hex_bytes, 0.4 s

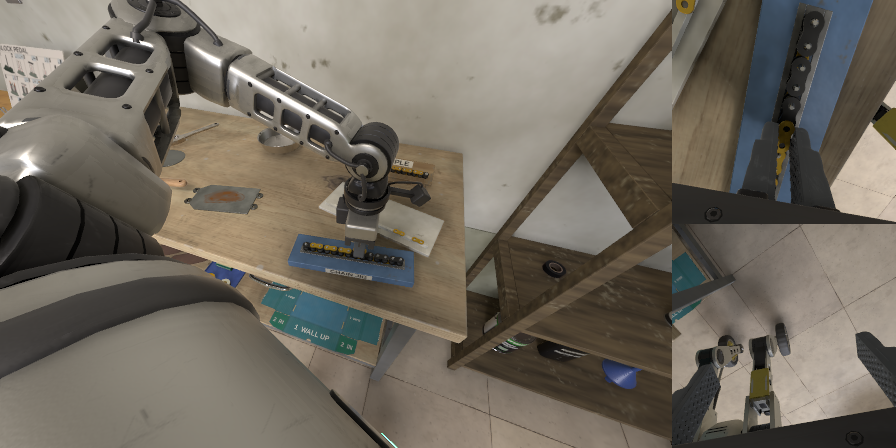R 426 193 6, 0 100 0, 78 0 -63, 110. L 47 375 279, 0 100 0, -19 0 -98, 11. Base. Head 39 48. Camera 429, 0 74 67, 100 0 0

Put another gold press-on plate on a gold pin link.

80080080080080080000080080981D800800800FF5800800800800800
